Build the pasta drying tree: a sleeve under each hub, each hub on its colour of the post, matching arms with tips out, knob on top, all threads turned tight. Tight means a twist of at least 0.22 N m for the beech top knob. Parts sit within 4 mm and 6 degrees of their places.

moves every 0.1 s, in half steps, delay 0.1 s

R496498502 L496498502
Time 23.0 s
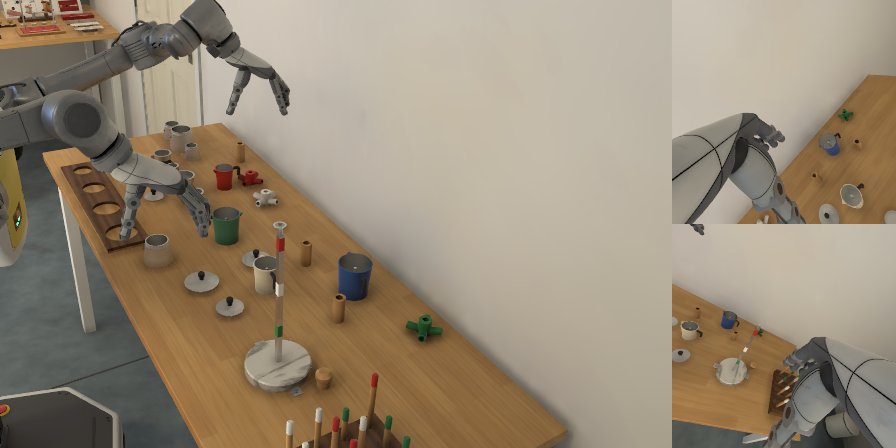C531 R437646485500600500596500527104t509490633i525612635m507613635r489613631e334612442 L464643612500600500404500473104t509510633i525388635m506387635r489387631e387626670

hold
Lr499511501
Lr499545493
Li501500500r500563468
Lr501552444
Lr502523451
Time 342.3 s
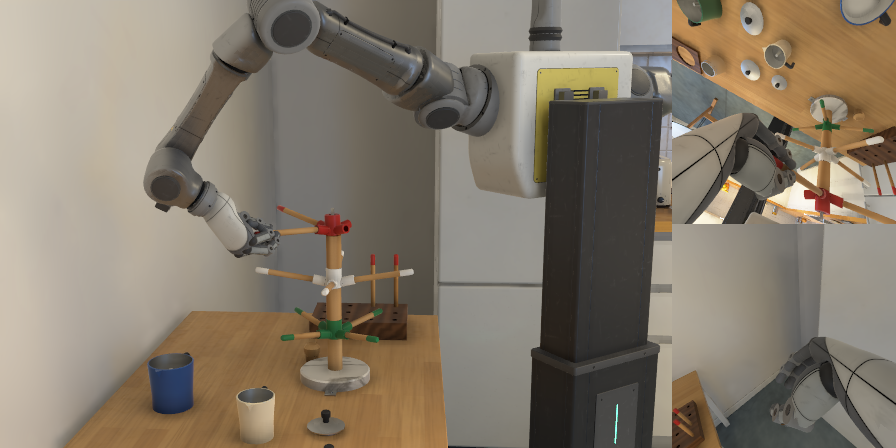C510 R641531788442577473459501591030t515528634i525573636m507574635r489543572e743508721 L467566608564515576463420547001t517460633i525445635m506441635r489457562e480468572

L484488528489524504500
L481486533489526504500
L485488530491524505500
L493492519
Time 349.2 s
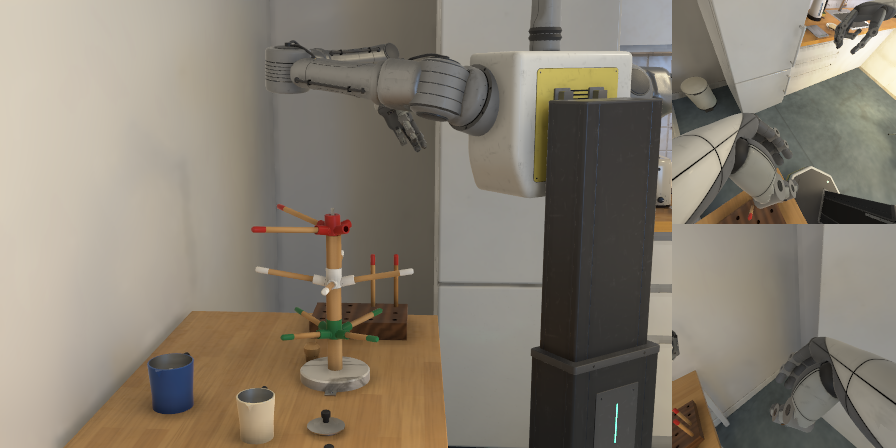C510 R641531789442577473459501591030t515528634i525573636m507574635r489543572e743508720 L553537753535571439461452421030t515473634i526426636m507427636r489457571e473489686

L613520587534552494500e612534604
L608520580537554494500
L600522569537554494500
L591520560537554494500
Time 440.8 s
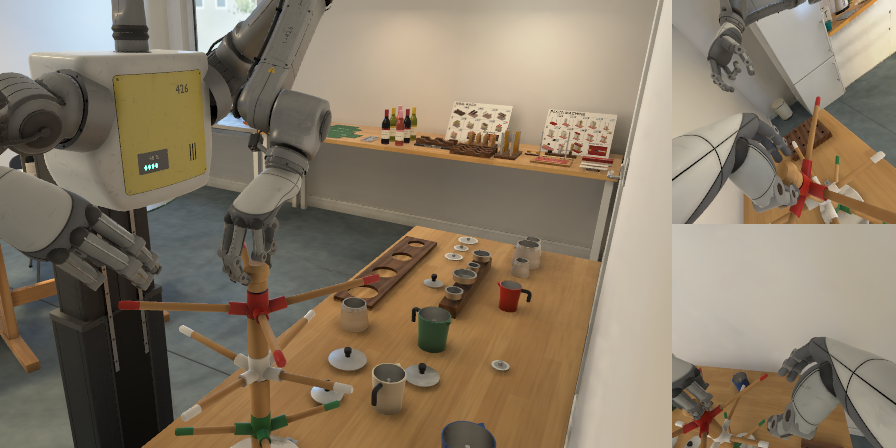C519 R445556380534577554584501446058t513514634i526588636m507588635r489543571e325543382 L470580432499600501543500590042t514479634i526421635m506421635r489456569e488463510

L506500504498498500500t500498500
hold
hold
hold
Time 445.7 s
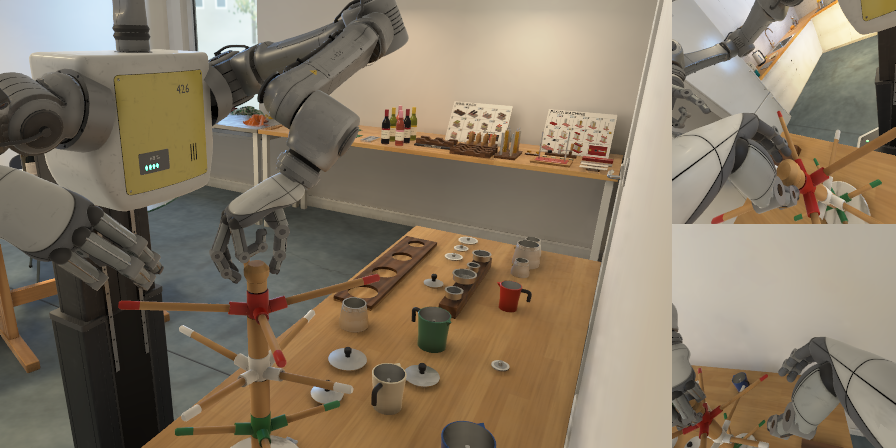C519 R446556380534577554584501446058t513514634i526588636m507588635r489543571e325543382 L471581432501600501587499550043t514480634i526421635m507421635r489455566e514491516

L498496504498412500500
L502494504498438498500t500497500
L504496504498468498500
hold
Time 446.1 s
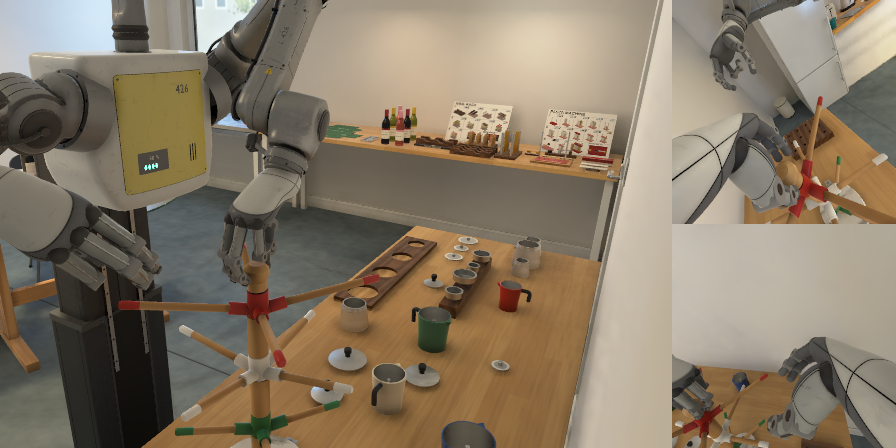C519 R445556380534577554584501446058t513514634i526588636m507588635r489543571e325543382 L470580432499600501541500591043t514479634i526421635m507420635r489456569e487462509

hold
hold
hold
Lm500501500r500500503
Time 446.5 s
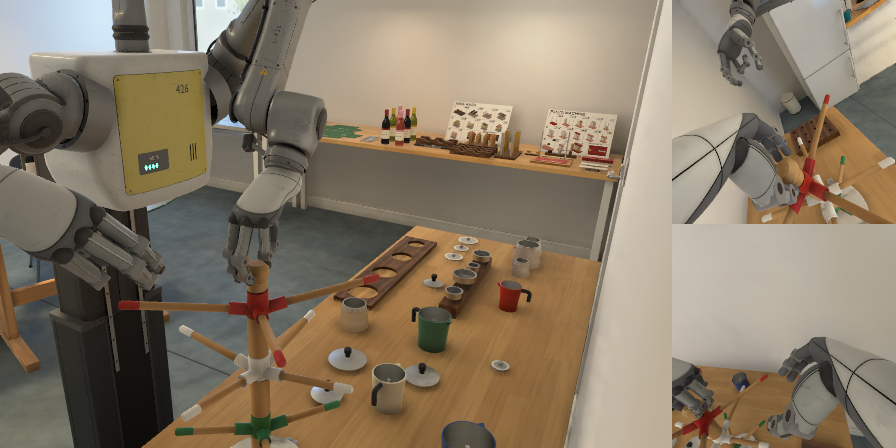C519 R446556380534577554584501446058t513514634i526588636m507588635r489543571e326543381 L472580432499600500537500593041t514477634i526421635m507420635r489456569e484461508

Lt501496500i500503500m500505500
Lt500501500i500504500
Lm500505500
Li500504500m500504500
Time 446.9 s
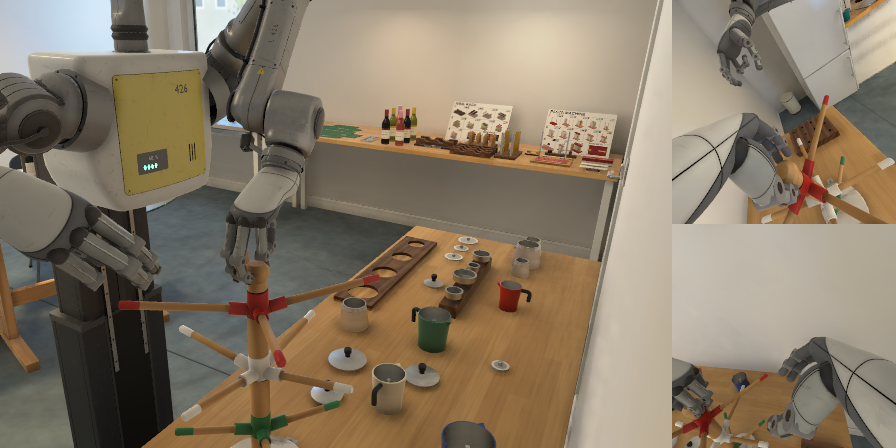C519 R445556380534577554584501446058t513514634i526588636m507588635r489543571e325543382 L471580432500600500537500593038t514478634i526423635m507424635r489456571e483461508

Li500504500
Lt500495499i499500500m500502499r500500499
Lt501491499i499500500m500503499r500500497
L498498504t500493499m500502499
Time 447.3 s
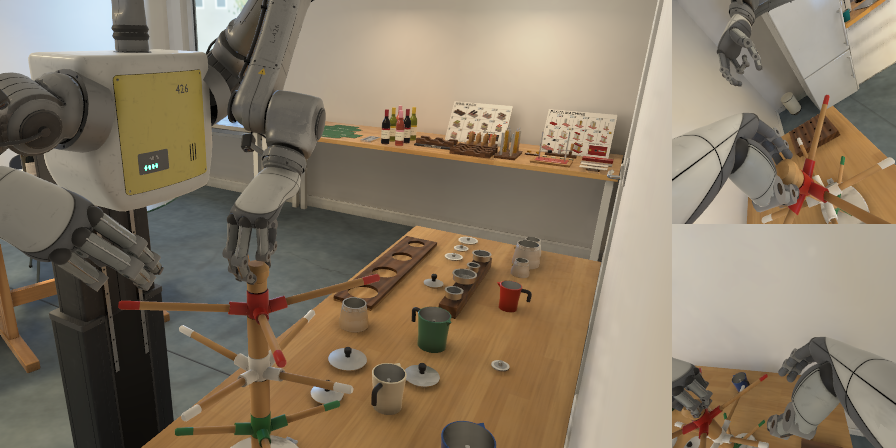C519 R445556380534577554584501446058t513514634i526588636m507588635r489543571e325543382 L471580432500600500537500593035t514478634i526427635m507427636r489456571e483461508

L496498504500520500500t500493500i500501500m500503499r500500497
L494498502500546500500t500493499i500502500m500504499r500500497
L498500502498572500500t501491499m500505499r500500497e672640562
L504500502498590500500t501488498i500502500r500500497e669694552
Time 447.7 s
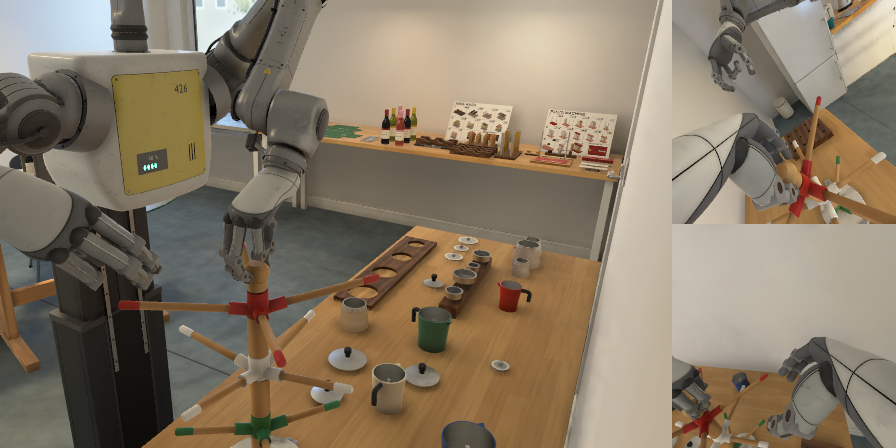C519 R445556380534577554584501446058t513514634i526588636m507588635r489543571e325543382 L470580432500600501551499586034t514478634i525428635m507428635r489456567e494466512

L508498501498604502500t501485497i500502499r500499497
L504496498500610502500t501485497i500502499m500504498r500499497e554676476
L498498498500614502500t501486497i500502499m500507497r500499497e498628438
L492496497500616502500t500488497i499504499m500509496r500499497e462582415
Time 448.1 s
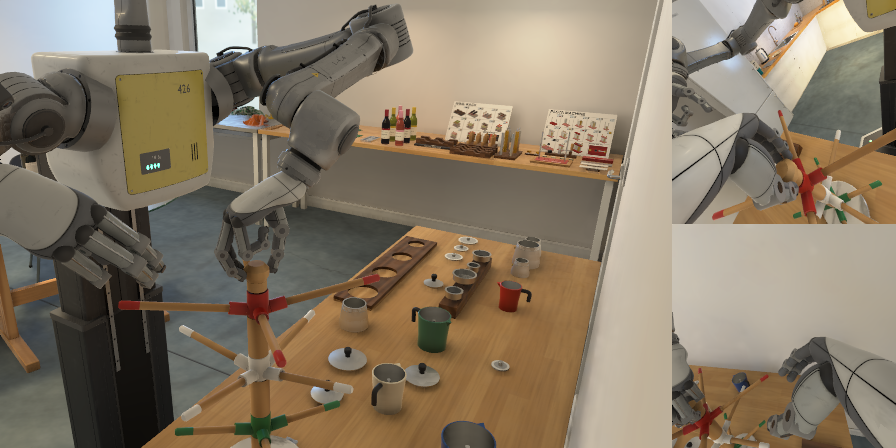C519 R446556380534577554584501446058t513514634i526588636m507588635r489543571e325543382 L472581433501600500594499534031t514474634i525429635m507426636r489455563e518502517

L492496499500616502500t500488497m499509497e444558410
L494498500500616500500t500487497m499508497r500499499e430538407
L494498500500616500500t501486497i500503499m499506498e420512410
L492498499500618500500t501486497e417502418
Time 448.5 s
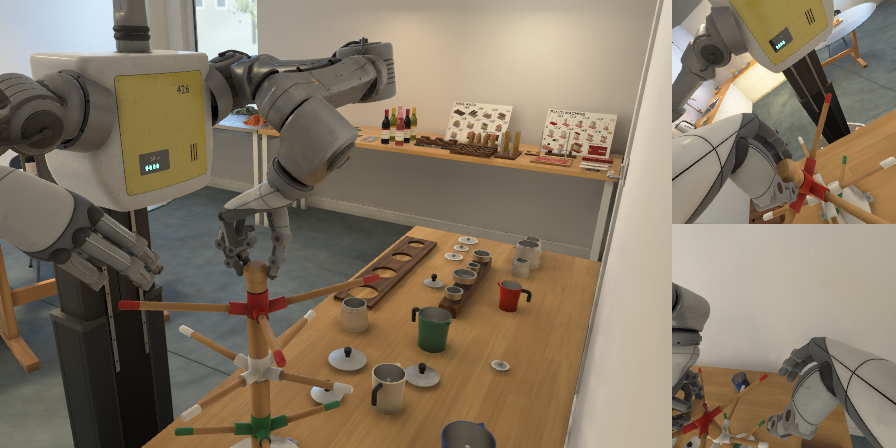C519 R446556380534577554584501446058t513514634i526588636m507588635r489543571e325543382 L472581433500600499589500455031t514476634i525429634m507428635r489454561e510515501

L490498499500618498500t500487497m500507498e417478430
L490498501500616498500t500487497e420456442
L492496503500604496500t500487497e439460460
L494496506500584498500t500488498i499506499e454464473
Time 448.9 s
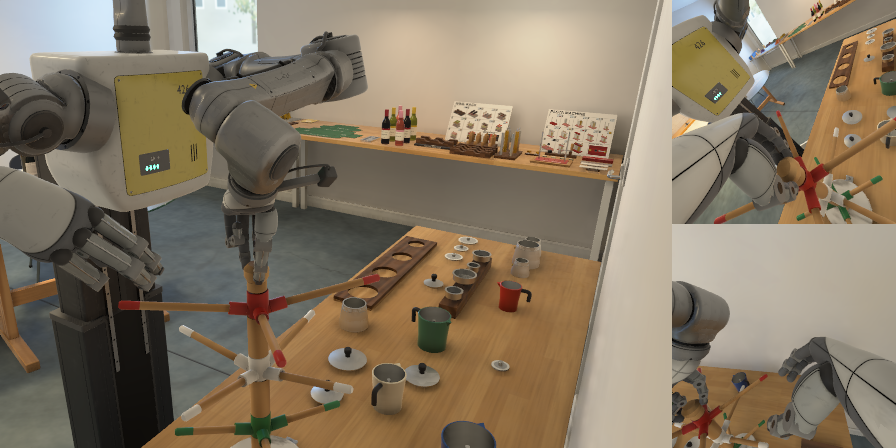C519 R446556379534577554584501446058t513514634i526588636m507588635r489543571e325543382 L472581432499600499528499404031t514475633i526427634m507428635r489454560e495510488

L496498506500554498500t500488498e465468484
L496498506500524500500t500488498
L496498504500508500500t500488497m500505498
Lt500488497
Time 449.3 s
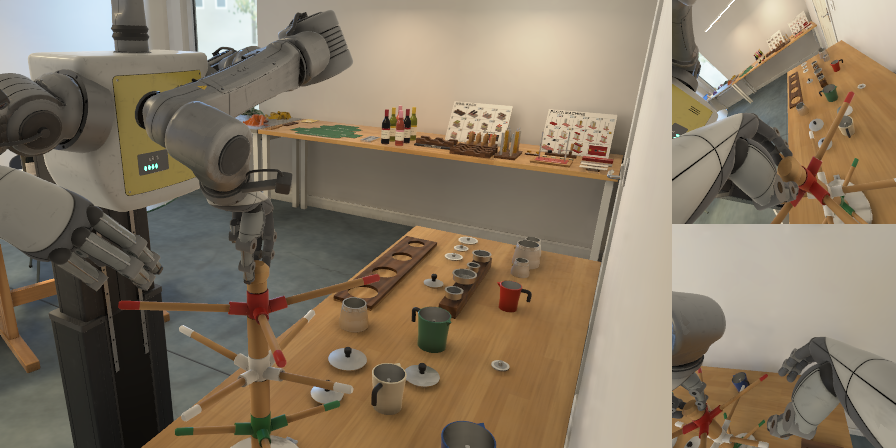C519 R445556380534577554584501446058t513514634i526588636m507588635r489543571e325543382 L472581432500600500488499401031t514475634i526427635m507429635r489454560e490504486

Lt500488498
L496498506500484500500t500495499i499503499m500503499
L496498506500460500500t500501500i500501500m500501500
L496498504500430500500i500499500m500499500e506506502
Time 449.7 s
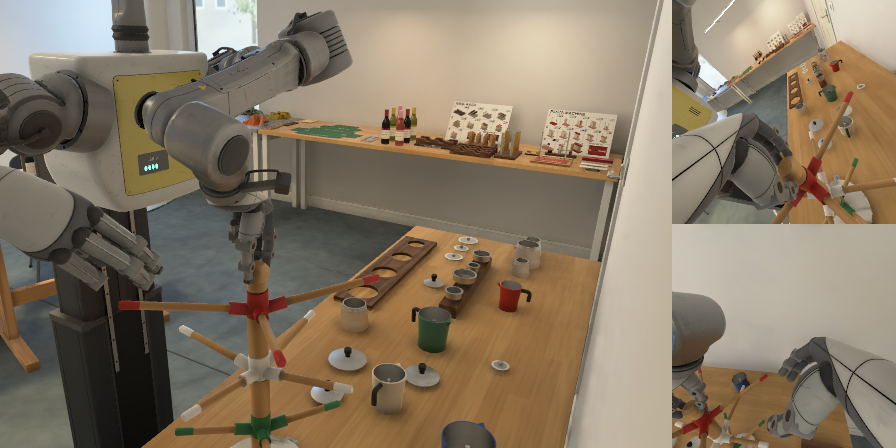C519 R445556380534577554584501446058t513514634i526588636m507588635r489543571e325543382 L471580432500600500490500400031t514475634i526427635m507428635r489454560e490504486

L498498504500406500500
L500498504500390500500t500501500i500499500m500498500e536502525
L502500504500384502500t500501500i500498500m500498500
L502498504500384502500t500502500i500496500m500497500e578526562
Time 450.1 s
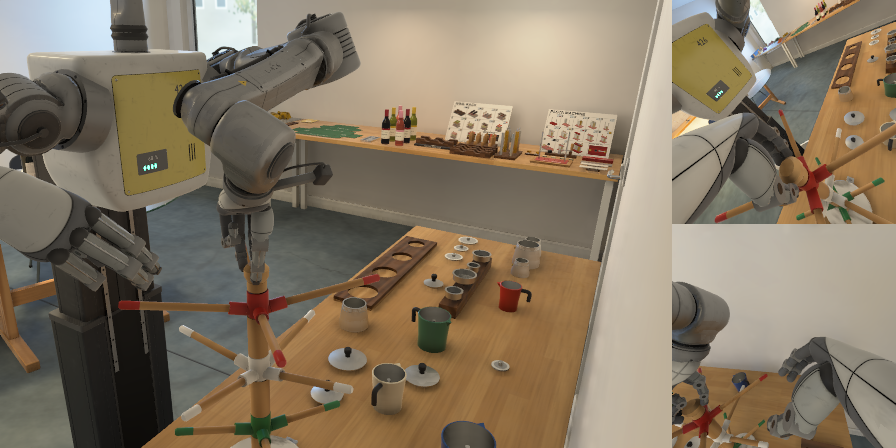C519 R445556380534577554584501446058t513514634i526588636m507588635r489543571e325543382 L471581432501600500549499413035t514477634i526426635m507427635r489454560e495505489

L500496504500384502500t500502500i500497500m500497500
L500496504500384502500e580516584
L498496504498384502500
L496498504498386502500t500499500i500499500m500497500r500502505e545452579
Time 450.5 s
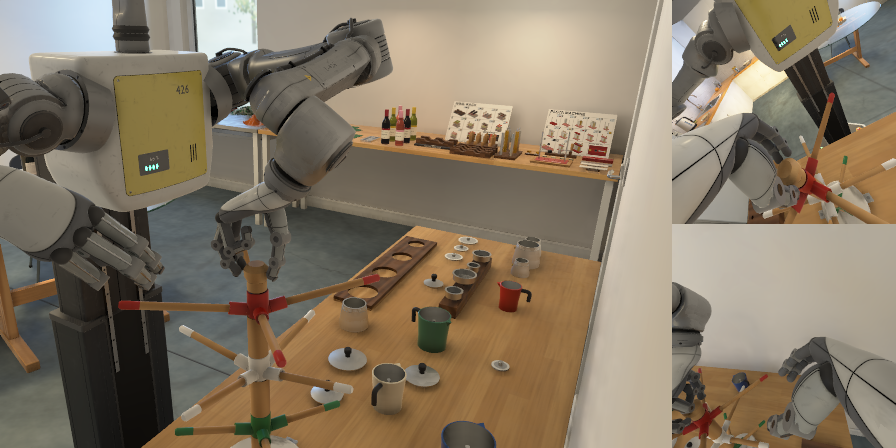C519 R446556380534577554584501446058t513514634i526588636m507588635r489543571e325543382 L471581432501600501597499476041t514480634i526422635m507424635r489454560e510506504

L498498502498386502500t500498500r500501506
L496498502498384502500r500501506e471370538
L496498502498384502500m500499500r500501504
L498496504498398500500
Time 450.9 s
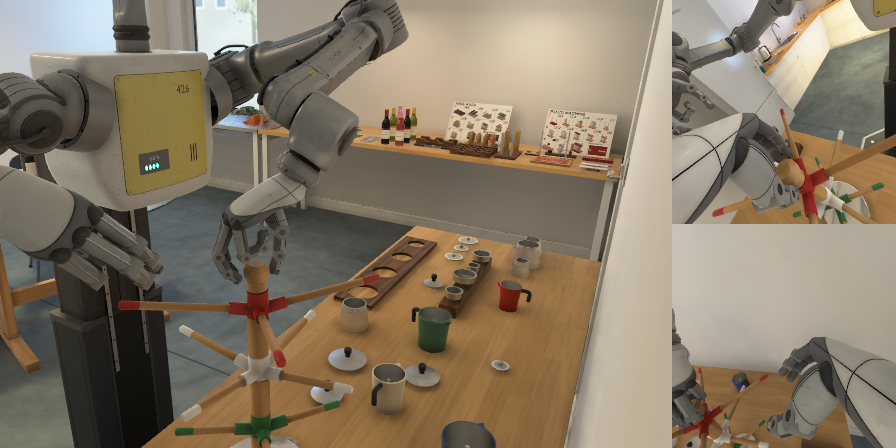C519 R446556380534577554584501446058t513514634i526588636m507588635r489543571e325543382 L471581432500600501584499555042t514480634i526421635m507421635r489455566e513489517

L498494504498418500500
L502494502498446498500t500498500
L504496502498476498500
L506500504
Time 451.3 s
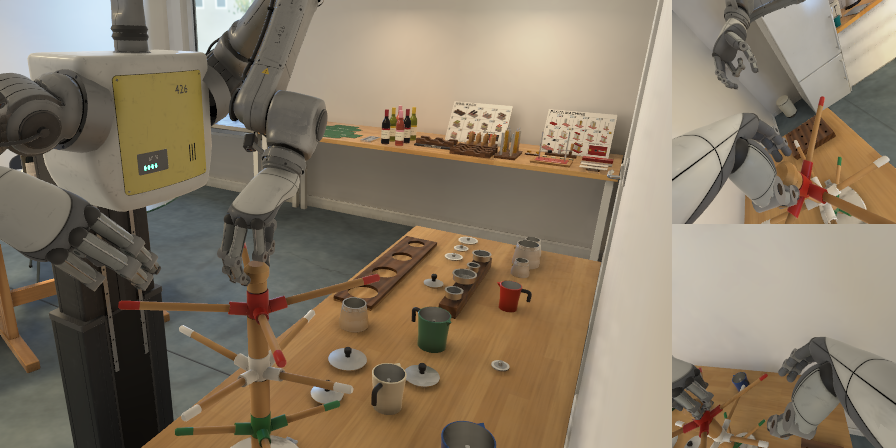C519 R445556380534577554584501446058t513514634i526588636m507588635r489543571e325543382 L470580432499600501539500592043t514480634i526421635m507421635r489456569e486462508

Lt501497500
hold
Lt500499500
Lt500498500i499501500m500502500r500500503
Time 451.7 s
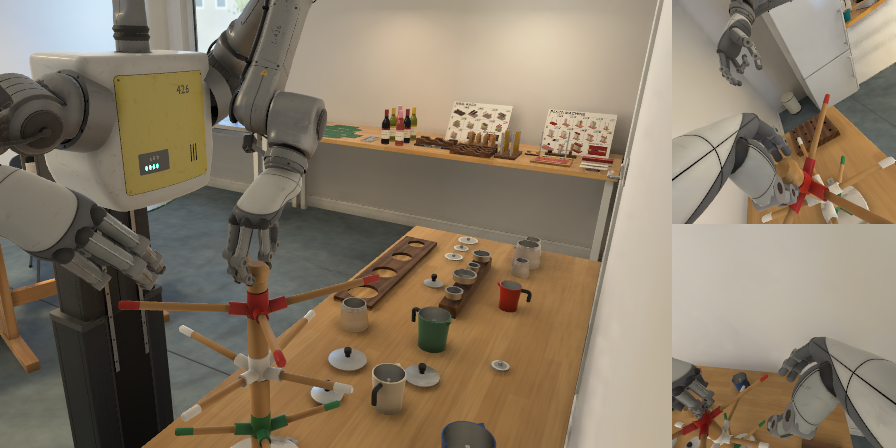C519 R446556380534577554584501446058t513514634i526588636m507588635r489543571e326543382 L472581432499600500537500593040t514477634i526421635m507421635r489456569e484461508

Lt500499500i499504500m500505500
L500498504t500499500
Li500504500m500505500
Li500504500
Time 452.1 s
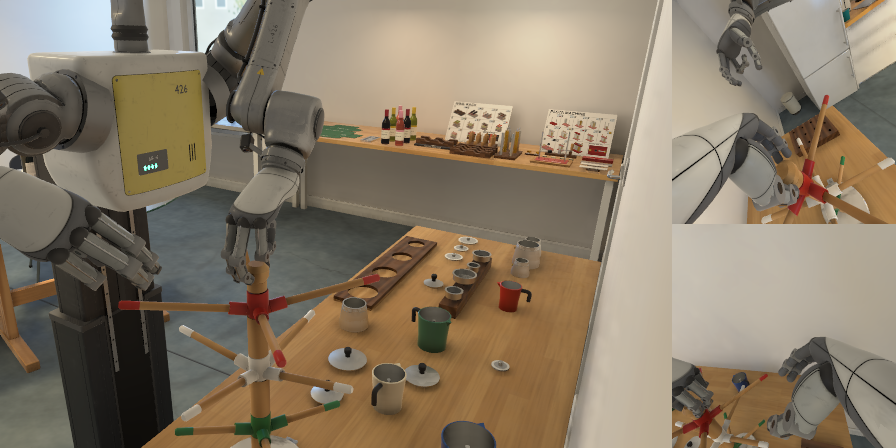C519 R445556380534577554584501446058t513514634i526588636m507588635r489543571e325543382 L471581432500600500537500593038t514478634i525424635m507425635r489456571e483461508

Lt500494499i500501500m500501500r500500499
Lt501489498i500501500m500502499r500500497
Lt501491499
L498498504498504500500t500492499r500500497
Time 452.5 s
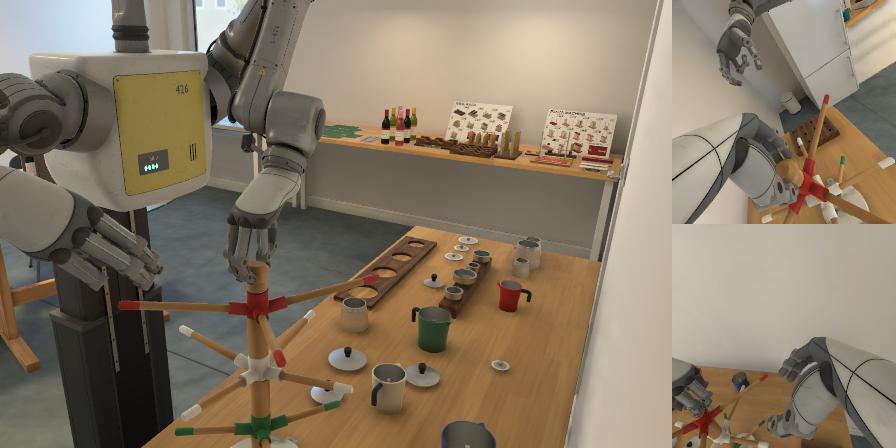C519 R445556380534577554584501446058t513514634i526588636m507588635r489543571e325543382 L471581432500600500537500593034t514477634i525427635m507426635r489456570e483461508

L494498502500526500500t500491498i500501499m500503498r500500497
L494498502500554500500t500490498i500502499m500504498r500500497
L498500502500578500500t501487497r500500497e678656562
L504498500498592502500t501484497i499502500r500499497
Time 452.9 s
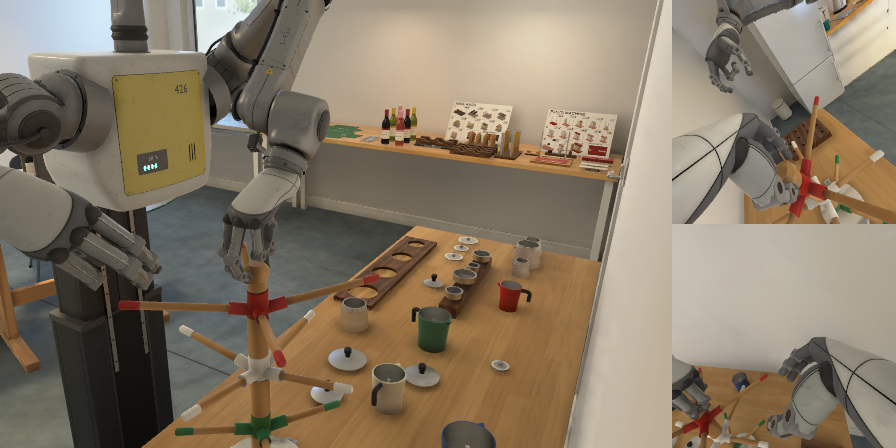C519 R445556380534577554584501446058t513514634i526588636m507588635r489543571e326543382 L470581432500600501554499584033t514478634i525429634m507428634r489456566e496468513

L506496498498602502500t501484497r500499497e604702509
L504496496498610502500t501485497m499503500r500499497e537662464
L496498496500616502500t500488497i500502499m499506498
L492498497500616502500t500489498m499507498r500499498e460580415
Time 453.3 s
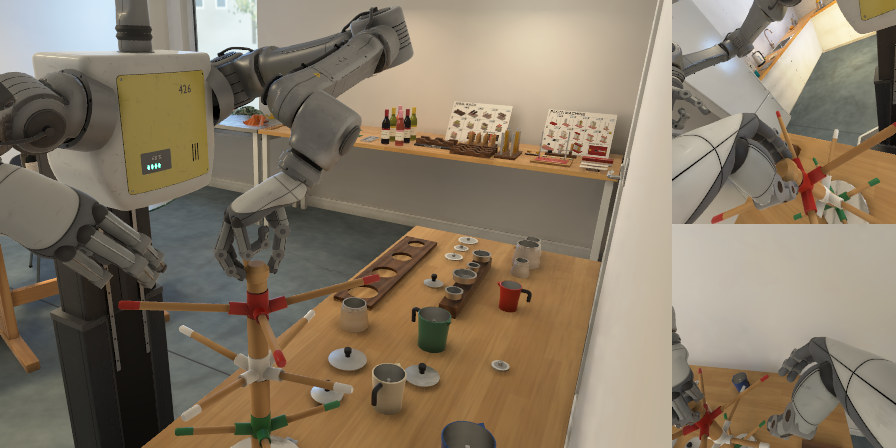C519 R446556380534577554584501446058t513514634i526588636m507588635r489543571e325543382 L472581433501600500595499530031t515474634i525428635m507426635r489455562e518503516

L494498500500616502500t500488497e440552408
L494498502500616500500t500487497m500504499r500498499e426528405
L494498504500616500500t500486497e422510416
L494498504500618498500t500487497i499504499e419500422
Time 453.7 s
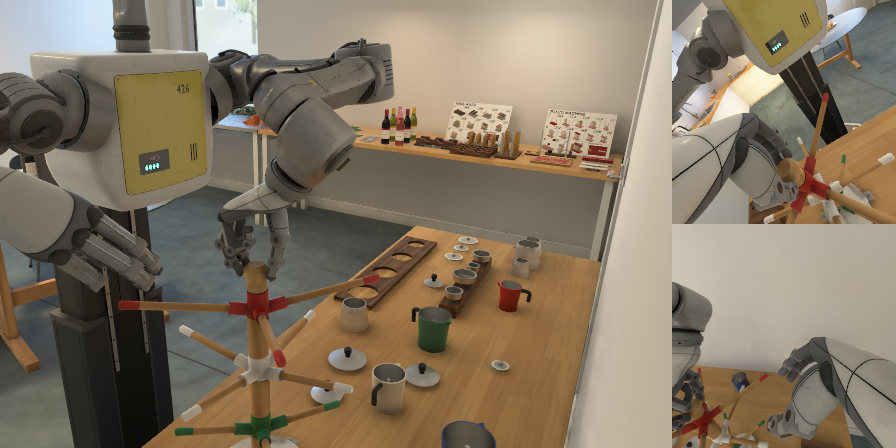C519 R446557379534577554584501446058t513514634i526588636m507588635r489543571e325543382 L472581432499600499588500452031t514475634i525428634m506428634r489454560e509515500

L492498503500618498500t500487497e416472432
L494498504500616498500t500488497e423456447
L494498506500600498500t500488497e440456464
L494498506502578498500t500489498i499506499e455464479
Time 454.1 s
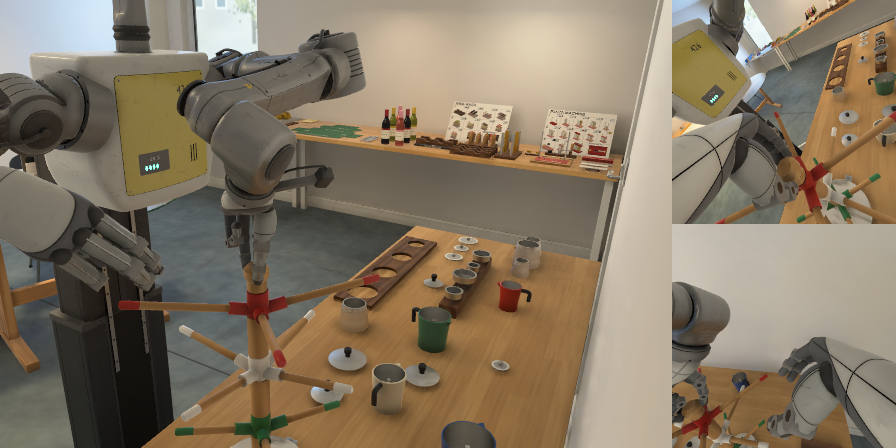C519 R446556380534577554584501446058t513514634i526588636m507588635r489543571e325543382 L472581432499600499525499403031t515474634i525427634m507428634r489453560e495510488

L496498506500548498500t500489498m500503499
Lt500488498i499509499m500503500
Lt499488498i499510498
L500498504t499487498m500504500
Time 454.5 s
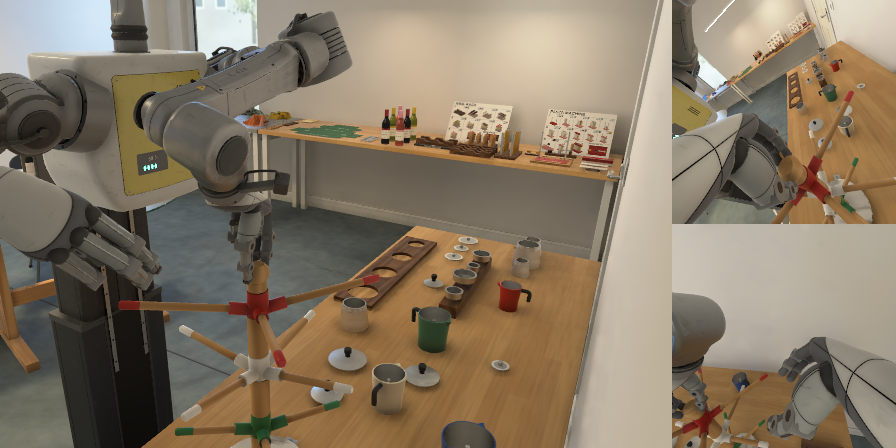C519 R445556380534577554584501446058t513514634i526588636m507588635r489543571e325543382 L471581432500600499487499401030t515474634i525426635m507429634r489453560e490505486

Lt500489498i499508498m500503499
L500498504500480500500t500495499i500503499m500501499
L500500504500454500500t500500499i500499500m500499500e498506496
L500500504500424500500t500501500m500499500
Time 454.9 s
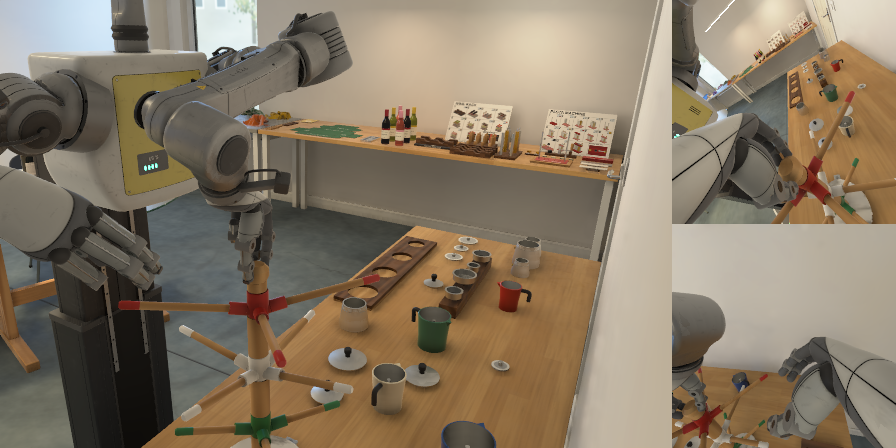C519 R445556380534577554584501446058t513514634i526588636m507588635r489543571e325543382 L471581432500600500492499400031t514474634i526427635m507429635r489453560e490505486

L500498504500402500500i500499500m500499500e523506514
L502498504500390502500t500501500i500499500m500498500e540500531
L502498504500386502500t500501500i500497500m500497500e561508548
L500496506500384502500t500502499i500496500m500496500e584528568
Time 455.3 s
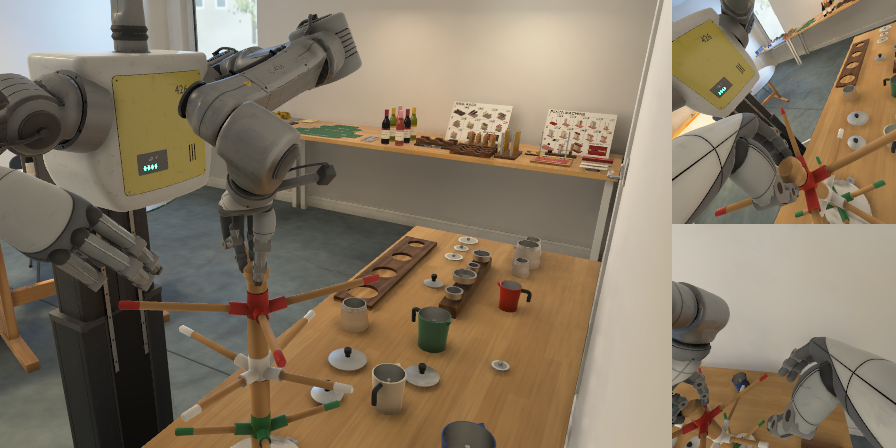C519 R445556380534577554584501446058t513514634i526588636m507588635r489543571e325543382 L471581432500600500553499415035t514477634i526425635m507428635r489453560e495505490

L498496504500384502500
L500498504500384502500e576508583
L498496502498384502500
L498496502498384502500m500498500r500501502e541448577
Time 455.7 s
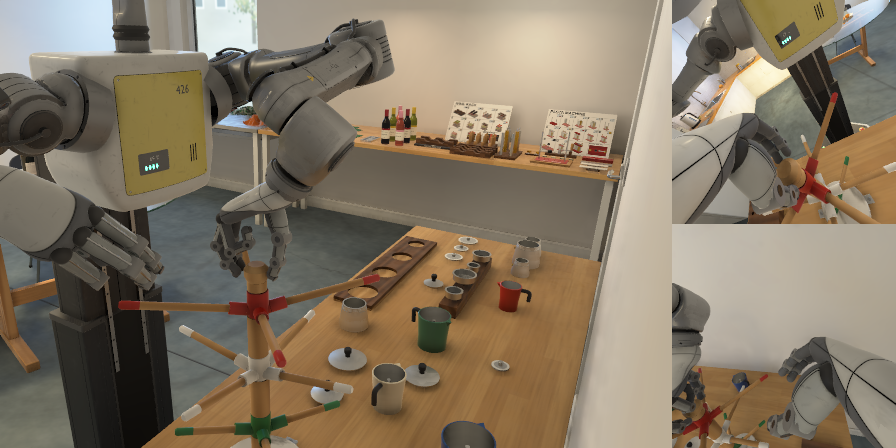C519 R446556380534577554584501446058t513514634i526588636m507588635r489543571e325543382 L471581432501600501598499480041t514479633i526421635m507424635r489453560e511506505

L498496502498386502500t500499501i500499500m500497500r500502505e508404561
L496498502498386502500r500502506
L494498504498386500500r500501505
L496496504498402500500r500501504
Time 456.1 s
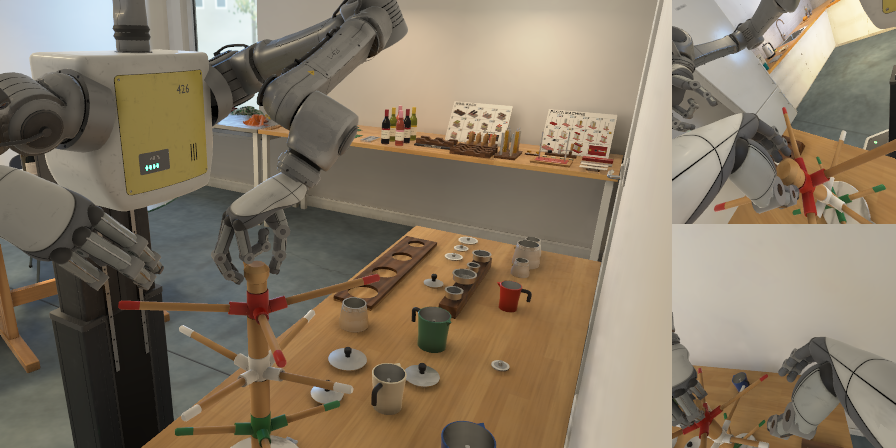C519 R446556380534577554584501446058t513514634i526588636m507588635r489543571e325543382 L471581432500600501582499558042t514479634i526421635m507421635r489455565e513488517

L500494504496422500500r500501502
L502496504496452500500
L506498504498480498500
Lt500498499
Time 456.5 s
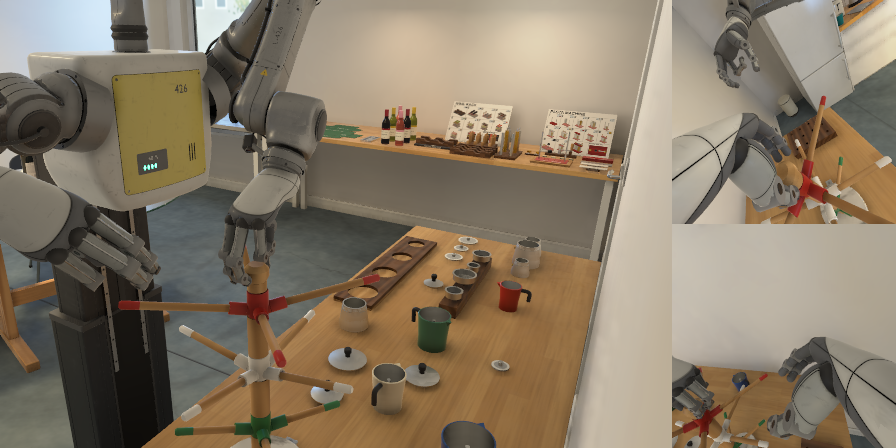C519 R445556379534577554584501446058t513514634i526588636m507588635r489543571e325543382 L470581431499600500538500592043t514480634i526420635m507421635r489456568e485462508

Lt500497499
Lt500498500
Lt500500501r500500501
Lt500499500i500502500m500502500r500500503
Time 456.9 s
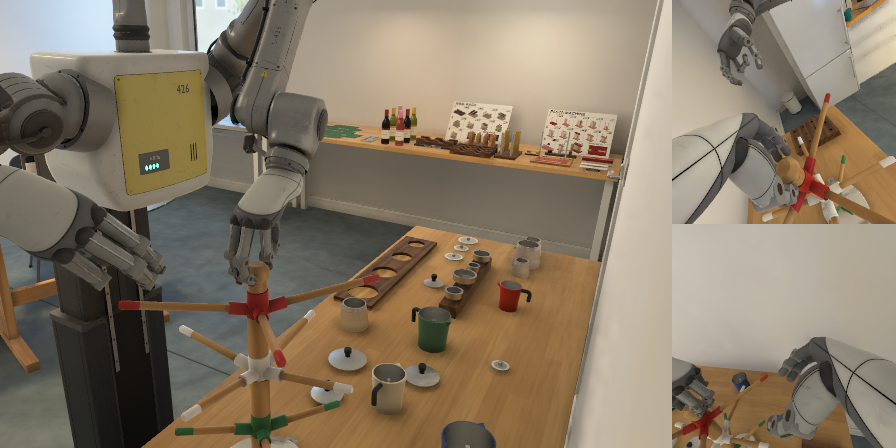C519 R446556380534577554584501446058t513514634i526588636m507588635r489543571e326543382 L472581432500600500537500593041t514477634i526420635m507421635r489456568e483461507

Lt501496500i500504500m500504500
Lt500499500i500504500m500504501
Li500504500m500504501
Li500504500m500504500
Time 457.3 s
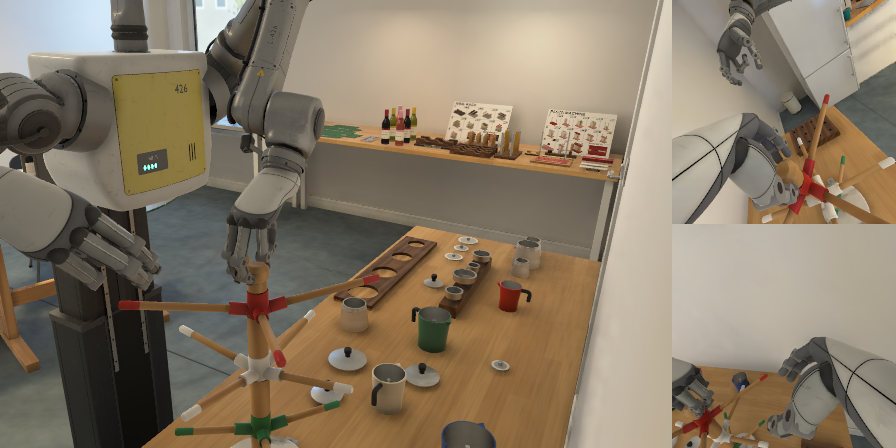C519 R445556380534577554584501446058t513514634i526588636m507588635r489543571e325543382 L471581432500600500537500593037t514477634i526424635m507424635r489456571e483461507

Lt500495499i500501500m500500499
Lt501490498i499502499m500502498r500500498
Lt501485497i499504499m500504498r500500497
L496498504500506500500t501485497m500505499r500500497
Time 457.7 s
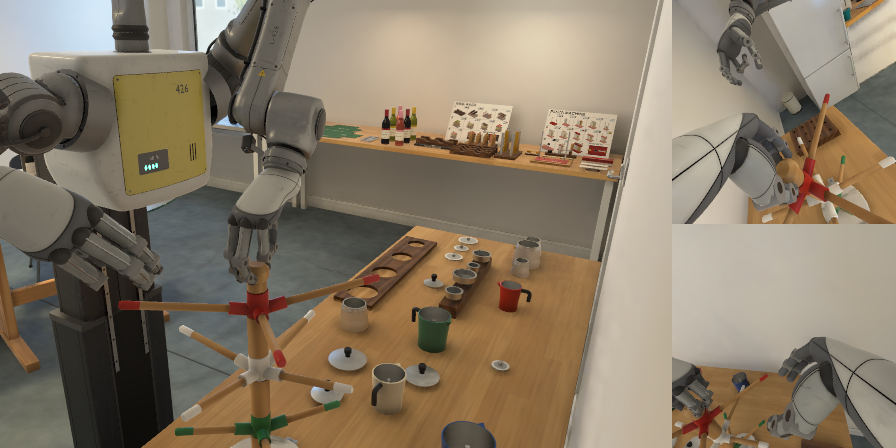C519 R445556380534577554584501446058t513514634i526588636m507588635r489543571e325543382 L471581432500600500537500593034t514476634i525427635m507426635r489456571e483461507

L496498502500524500500t501485497i500504499m500506499r500500497
L494498502500548502500t501485497i500504499r500500497
L496498502498570502500t501485497r500500497
L502498500498582500500t501484497r500499497e663690555
